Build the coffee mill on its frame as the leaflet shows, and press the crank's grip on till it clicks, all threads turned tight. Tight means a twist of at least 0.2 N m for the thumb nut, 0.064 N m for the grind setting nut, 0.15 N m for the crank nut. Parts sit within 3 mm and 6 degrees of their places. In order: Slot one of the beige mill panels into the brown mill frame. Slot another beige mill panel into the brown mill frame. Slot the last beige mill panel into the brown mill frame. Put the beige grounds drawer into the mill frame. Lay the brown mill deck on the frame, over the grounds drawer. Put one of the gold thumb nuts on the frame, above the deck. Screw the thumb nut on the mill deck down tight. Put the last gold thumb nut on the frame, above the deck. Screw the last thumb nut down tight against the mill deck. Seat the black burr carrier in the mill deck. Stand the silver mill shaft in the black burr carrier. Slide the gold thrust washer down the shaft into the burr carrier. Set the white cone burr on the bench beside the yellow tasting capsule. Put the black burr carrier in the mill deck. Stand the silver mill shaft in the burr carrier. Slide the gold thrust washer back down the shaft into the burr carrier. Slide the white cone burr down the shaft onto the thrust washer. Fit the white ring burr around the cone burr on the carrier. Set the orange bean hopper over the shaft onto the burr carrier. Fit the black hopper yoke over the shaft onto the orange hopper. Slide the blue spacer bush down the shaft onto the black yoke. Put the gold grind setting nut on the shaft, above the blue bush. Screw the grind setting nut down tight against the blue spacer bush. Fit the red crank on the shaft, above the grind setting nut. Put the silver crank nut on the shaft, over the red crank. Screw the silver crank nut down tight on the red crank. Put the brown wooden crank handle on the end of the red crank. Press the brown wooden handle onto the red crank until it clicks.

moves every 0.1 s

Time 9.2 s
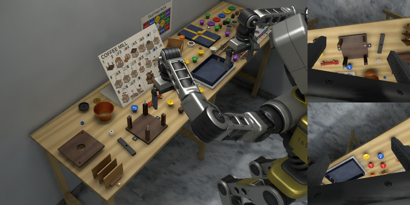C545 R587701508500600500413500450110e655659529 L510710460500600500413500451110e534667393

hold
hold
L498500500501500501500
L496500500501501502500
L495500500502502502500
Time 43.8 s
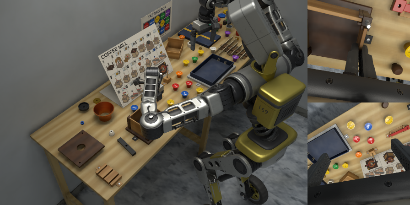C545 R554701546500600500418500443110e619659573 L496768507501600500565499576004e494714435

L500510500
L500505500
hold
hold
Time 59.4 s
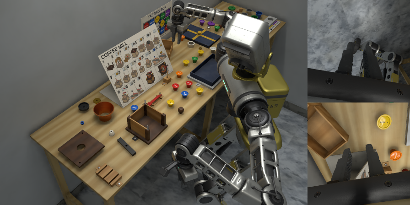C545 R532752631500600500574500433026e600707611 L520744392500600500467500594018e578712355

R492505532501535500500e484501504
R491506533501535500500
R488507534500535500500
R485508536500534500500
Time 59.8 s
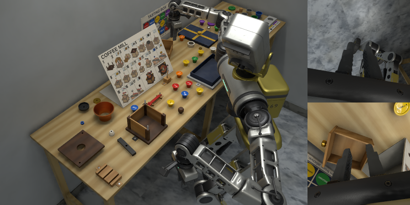C545 R528755646500600499529499404026e591707613 L520744392500600500467499594018e578712355

R481509537501533500500
R480510535501531500500
R482511527501524500500
R486511518501515500500
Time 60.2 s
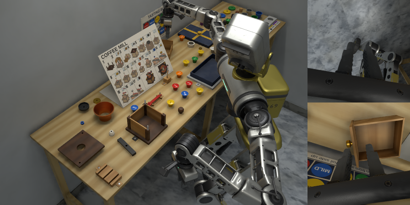C545 R520759660500600500485500401026e575707614 L520744392500600500467500594018e578712355

R492507509501507500500
hold
R500500501500500501500
hold
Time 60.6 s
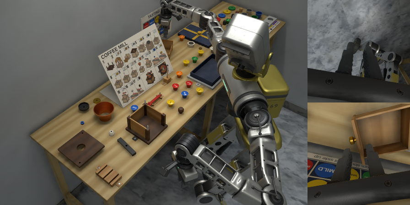C545 R518761663500600500478500402026e570707613 L520744392500600500467500594018e578712355

R500500500
R500501500
R499508500
R497515501
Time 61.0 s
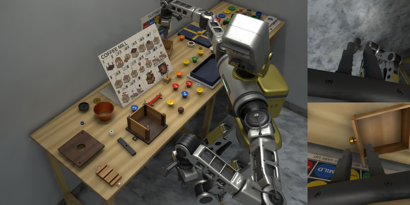C545 R518762663500600500478500402026e570708613 L520744392500600500467500594018e578712355

R497520501
R499521500
R500517500
R500512500
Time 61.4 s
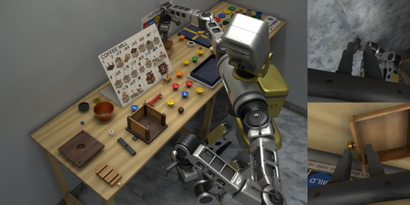C545 R517771663500600500478500402026e569709613 L520744392500600500467500594018e578712355

R500506500
hold
hold
R500500500500500500474
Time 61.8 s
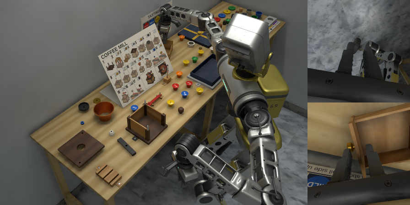C545 R517772663500600500478500402026e568709613 L520744392500600500467500594018e578712355

hold
hold
hold
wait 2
R501491500500499500500
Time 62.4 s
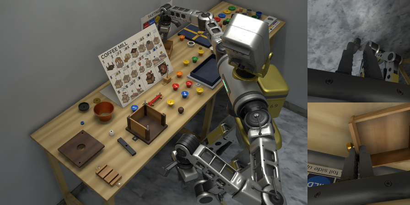C545 R517772663500600500478500402005e569709613 L520744392500600500467500594018e578712355

R502481498500497500500
R508475494500493500500
R515474487500488500500
R525477477500482500500
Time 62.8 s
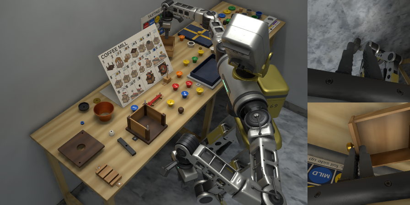C545 R521763660500600501489501401005e576707614 L520744392500600500467500594018e578712355

R531480466499478500500
R531485455499474499500
R527490448499470499500e548496492
R520492444499467500500e539499491
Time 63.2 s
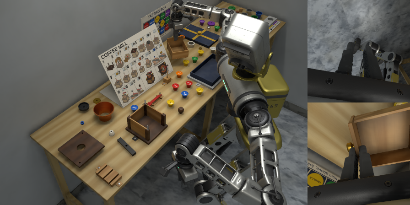C545 R533756642500600501527501404005e599704612 L520744392500600500467500594018e578712355

R513493442499465500500e529502492
R507493442499464499500
R503493444498464499500
R498493446498464499500
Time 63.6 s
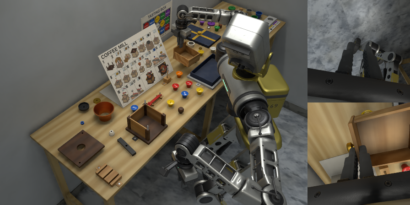C545 R537753617500600501573501431005e608704609 L520744392500600500467500594018e578712355

R495493447499464500500e495502502
R494493448499464500500e488504504
R493492450499464500500e483505506
R491492451499464499500e476503508
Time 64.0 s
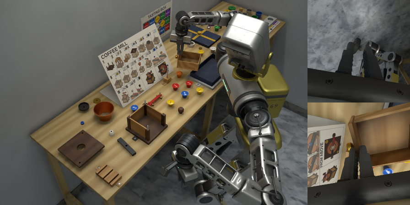C545 R534749595500600501598501479005e604705610 L520744392500600500467500594018e578712355

R490493452499464499500e468502508
R491493453500464499500e463502507
R490492453500464500500
R489492453499465500500
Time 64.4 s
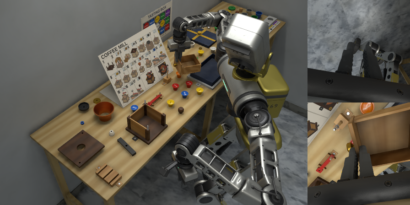C545 R530746574500600501594500534005e588706613 L520744392500600500467500594018e578712355

R489493453499465500500
R489493453499465500500
R489493453500465500500
R489493452500464500500e439496482
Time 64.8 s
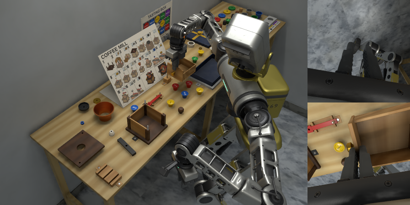C545 R524743554500600501564500577005e563706612 L520744392500600500467500594018e578712355

R488493451499464500500e440493475
R488493450499465500500e442493470
R488493448500465500500
R488493446500465500500
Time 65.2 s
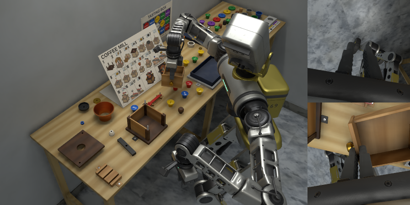C545 R519740532500600500514500599005e536703599 L520744392500600500467500594018e578712355

R488494445500465500500e452492453
R489495443499465500500e459490449
R489496441499466500500e467481448
R489497441500469500500e472483445
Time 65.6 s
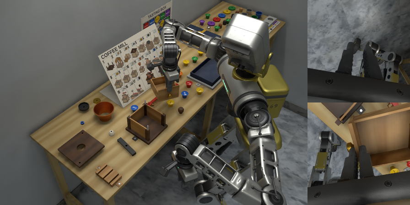C545 R513738507501600500462500592005e517698577 L520744392500600500467500594018e578712355

R490499441500472501500e476492444
R491503444499475500500e482498447
R493506449499479500500e488501453
R496510463499485501500e493504465
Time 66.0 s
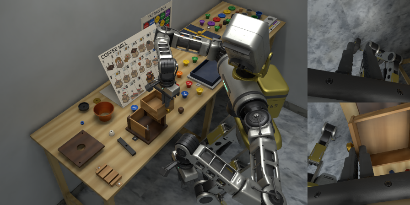C545 R509739483501600500429500571005e509696553 L520744392500600500467500594018e578712355

R498512478499491501500e496507479
R498507490
hold
R499500500500500500500
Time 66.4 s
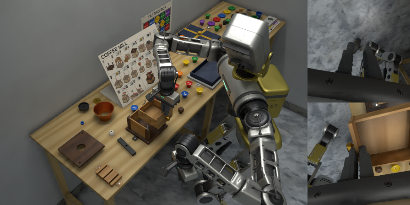C545 R509742476500600500424500565005e508698548 L520744392500600500467500594018e578712355

hold
R500500501
R500501501
R500508501
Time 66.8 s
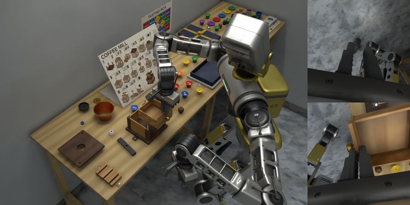C545 R509743477500600500424500565005e508698548 L520744392500600500467500594018e578712355

R500517500501500500500
R500526500
R500532500
R499534501
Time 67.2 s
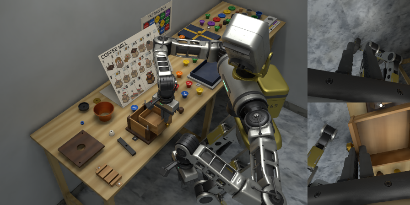C545 R509755477500600501424500565005e507704548 L520744392500600500467500594018e578712355

R500533501
R500528500
R500521499
R500511500
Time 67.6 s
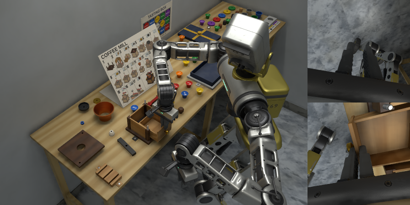C545 R509766477500600501424500565005e507710548 L520744392500600500467500594018e578712355

hold
R500500500
hold
R499500501
R495503504
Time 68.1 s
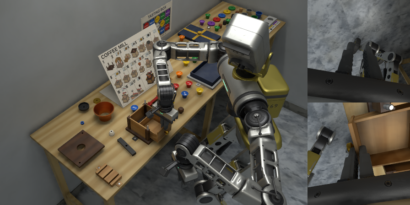C545 R508767477500600500424500565005e507711549 L520744392500600500467500594018e578712355

R491506507
R486505511
R484502513
R487501511
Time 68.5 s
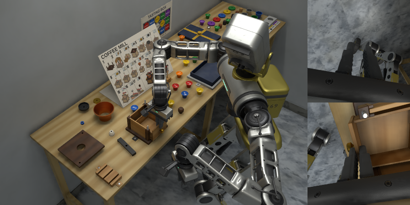C545 R502769482500600500424500565005e508711553 L520744392500600500467500594018e578712355

R491501507500501501500
R493501505
R494501505
hold
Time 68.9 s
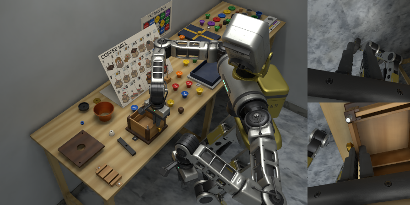C545 R500769484500600500424500565005e508712555 L520744392500600500467500594018e578712355

hold
hold
R499501500500499500513
hold
hold
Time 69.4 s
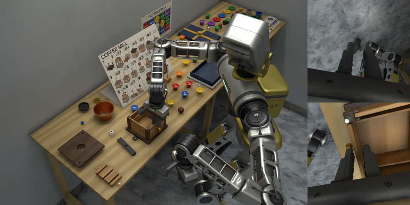C545 R499769484500600500424500565018e508712555 L520744392500600500467500594018e578712355

hold
hold
hold
R500493500
R500486500
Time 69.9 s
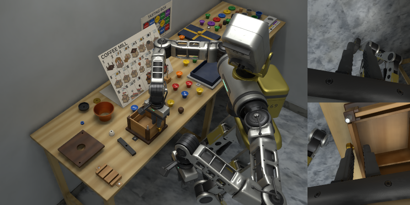C545 R500768484500600500424500565018e508711555 L520744392500600500467500594018e578712355

R500481500
R500480501
R500480500
R500482500
